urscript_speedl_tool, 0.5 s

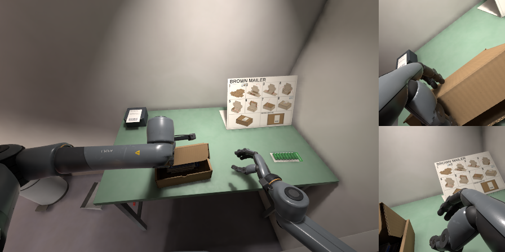R 197 523 326, -66 59 47, 44 -21 87, 43, tips 17 17 124, 26 76 125, 6 77 125, -15 76 121. L -78 499 348, 3 99 -16, 20 -16 -97, 78, tips 17 0 124, 28 -94 126, 6 -94 125, -17 -92 121. Base. Head -1 45. Camera 652, 0 70 71, 100 0 0

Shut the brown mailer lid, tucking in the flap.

speedl(in_tool([0.000, 0.000, 0.000, 0.00, 0.00, 0.00]), a=5) # right
rq_move(140) # right
set_thumb([0.000, 0.000, 0.000]) # right
set_index([0.000, 0.000, 0.000]) # right
set_middle([0.000, 0.000, 0.000]) # right
set_ring([0.000, 0.000, 0.000]) # right
speedl(in_tool([0.001, 0.010, 0.024, 0.28, 0.01, 0.00]), a=5) # left
rq_move(61) # left
set_thumb([-0.001, -0.003, 0.000]) # left
set_index([0.000, 0.000, 0.000]) # left
set_middle([0.000, 0.000, 0.000]) # left
set_ring([0.000, 0.000, 0.000]) # left
set_base([0.000, 0.000, 0.000])
set_head([0.00, 0.00])
